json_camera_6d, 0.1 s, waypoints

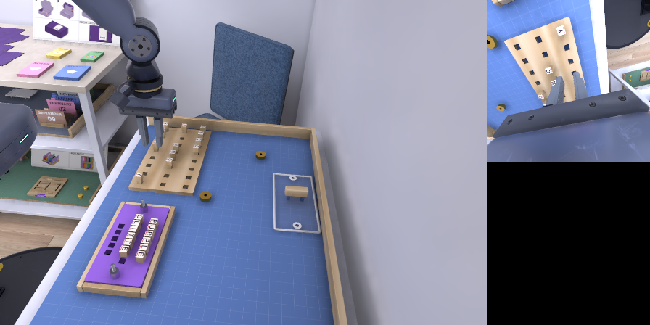R -206 -50 779, -5 80 59, -100 -9 3, 21. Base. Camera 518, 5 -80 -60
{"arm": {"position": [-0.206, -0.050, 0.779], "rotation": [-0.079, 0.589, -0.804, -0.995, -0.091, 0.031], "gripper": 0.021}, "base": [0.000, 0.000, 0.000]}

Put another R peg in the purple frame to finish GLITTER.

{"arm": {"position": [-0.205, -0.096, 0.840], "rotation": [-0.077, 0.594, -0.801, -0.995, -0.094, 0.027], "gripper": 0.021}, "base": [0.000, 0.000, 0.001]}
